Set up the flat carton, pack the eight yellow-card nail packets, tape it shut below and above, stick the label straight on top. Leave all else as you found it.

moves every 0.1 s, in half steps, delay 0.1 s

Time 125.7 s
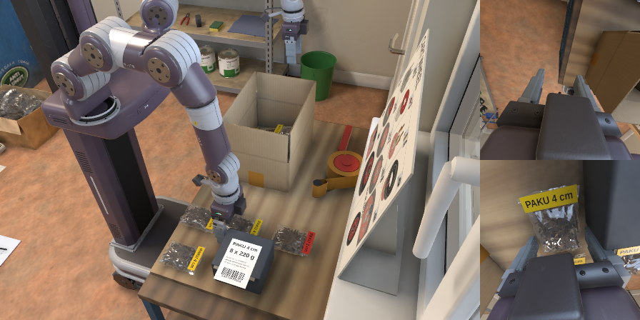C544 R482720414500600501461501408090e463596424 L537668546507600497464500407060e481565546

R500498500499500499492
R499498501499500499492
R497498500500500500492
R497498500500500500492
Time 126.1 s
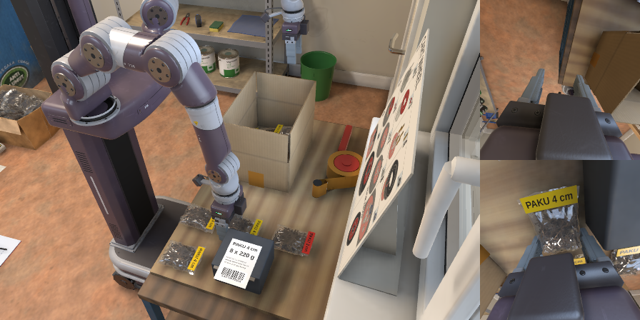C544 R482720414500600501460501408074e463596424 L537668546507600497464500407060e481565546

hold
hold
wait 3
R499496501
hold
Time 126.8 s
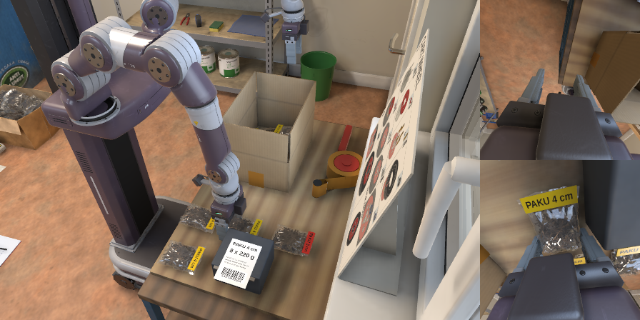C544 R482720414500600501460501408074e463596424 L537668546507600497464500407060e481565546

hold
hold
R499454501
R500408503
R504384510
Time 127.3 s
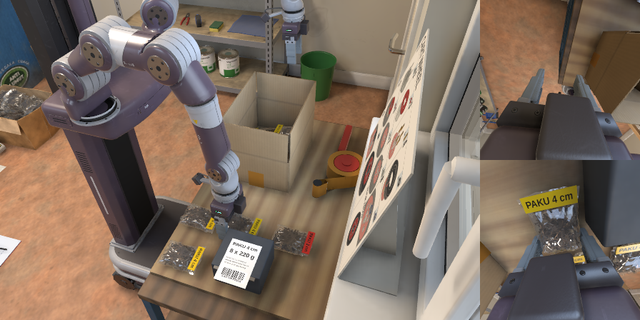C544 R482717414500600501461501408074e462593424 L537668546507600497464500407060e481565546

R507376518
R511366526
R515358530
R515358533
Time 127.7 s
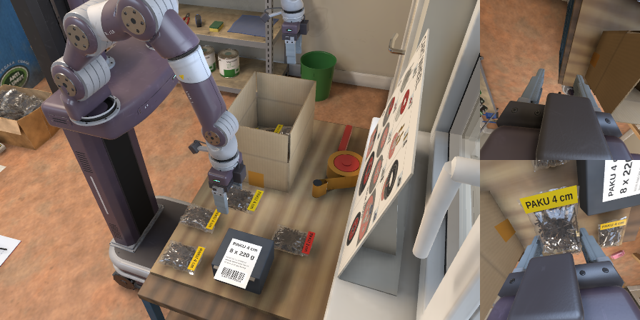C544 R484691418501600500460500408074e453572432 L537668546507600497464500407060e481565546

R518362535
R522376545
R528398560
R538430581501498499500
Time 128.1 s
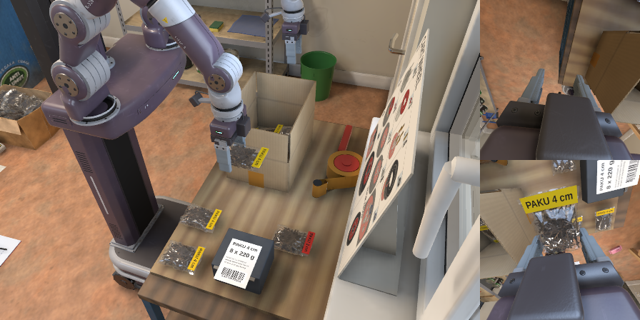C544 R488662426500600500461500408074e441556443 L537668546507600497464500407060e481565546

R546456601500498497500
R554478618
R557494626500498497500
R557504629499498493500
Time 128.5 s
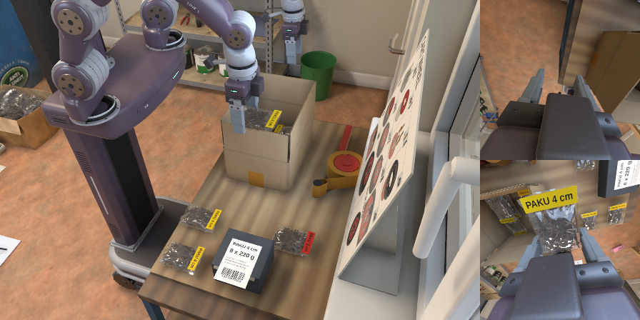C544 R498652446501600499461499408074e441554453 L537668546507600497464500407060e481565546

R553506619499500490500
R532502575
R510498530
hold
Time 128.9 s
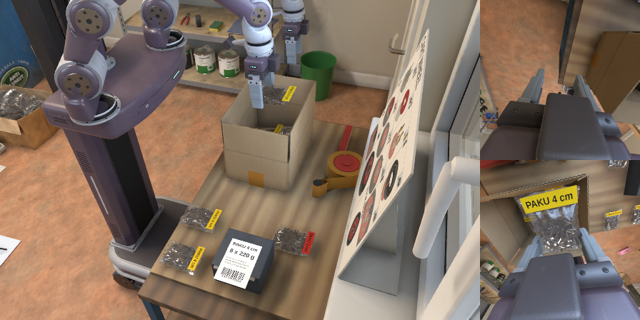C544 R508654469504600497462499408074e447559463 L538669546507600497464500407060e481565546

hold
hold
hold
R503550497501500501500
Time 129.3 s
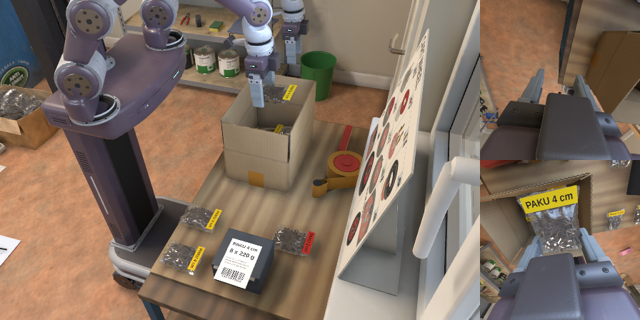C544 R508654469505600498462500408074e447559463 L537668546507600497464500407060e481565546

R506602494503500506500
R509622492504500507500
R507620493504500507500
R503618494
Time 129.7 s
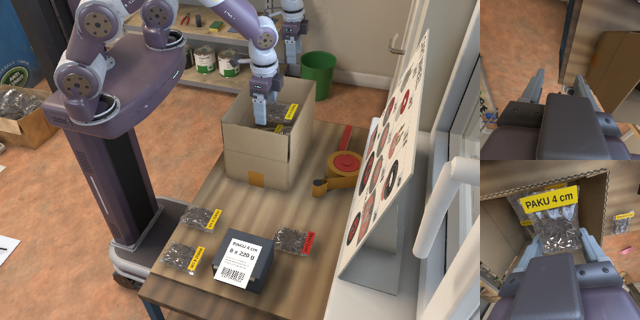C544 R510671469500600500462500408074e457568463 L537668546507600497464500407060e481565546

R500614497501500501500
R499608499
R496602499
R496582499
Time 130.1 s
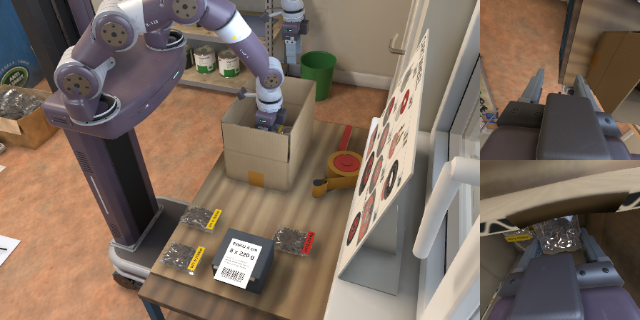C544 R511696468497600501462500408074e468585463 L537668546507600497464500407060e481565546

R499558499500500497516
R499530499
hold
hold
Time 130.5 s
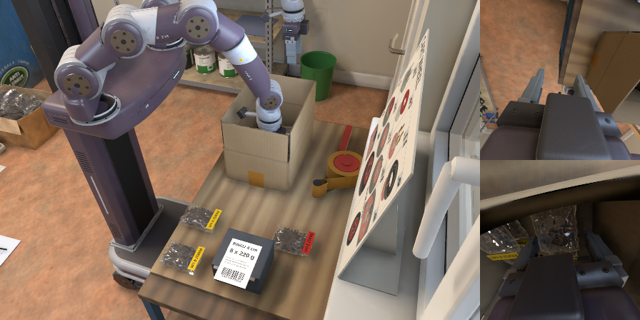C544 R510710468498600501462500408090e472595464 L537668546507600497464500407060e481565546

hold
hold
R499444499
R499390499
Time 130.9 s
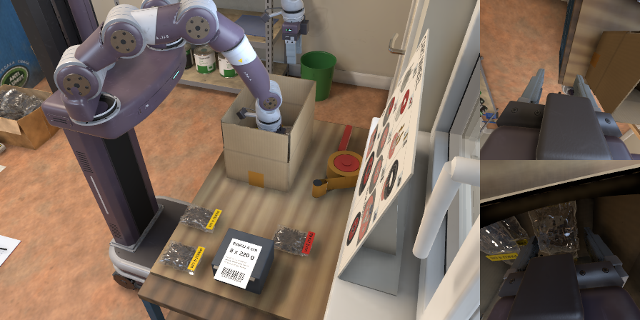C544 R510709468498600501462500408090e472595464 L537669546507600497464500407060e481565546

R496368501
R494366503499500499500
R493362507497500497500
R489360508497500494500
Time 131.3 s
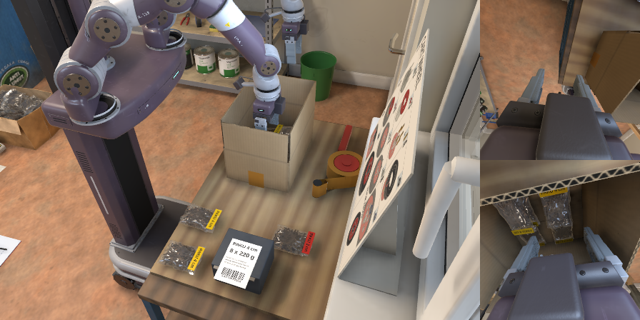C544 R510681468500600500462500408090e463576463 L537668546507600497464500407060e481565546

R480374497497502494500
R466400477
R444444437
R423486402500500503503
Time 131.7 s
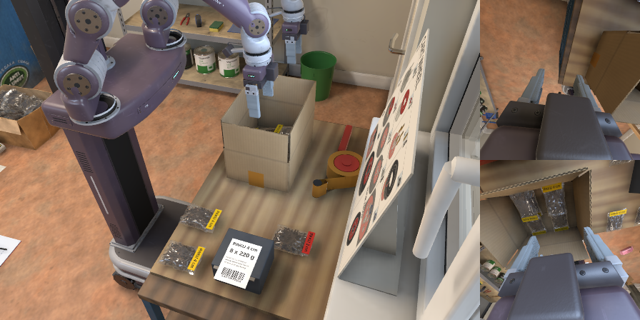C544 R505657466504600499461501408090e448560462 L537668546507600497464500407060e481565546

R413508386501500504500
R410514383
R415524390500502506500
R419540403501502510500
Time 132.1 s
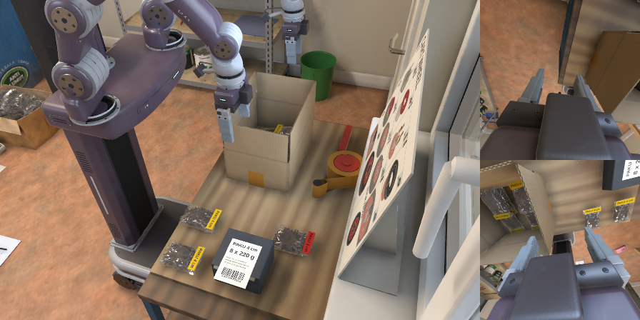C544 R487660442502600501461502408093e438554452 L537668546507600497464500407060e482565546

R424564423504502513500
R430588440504500513500
R437608456506500514500
R439618464506502517500
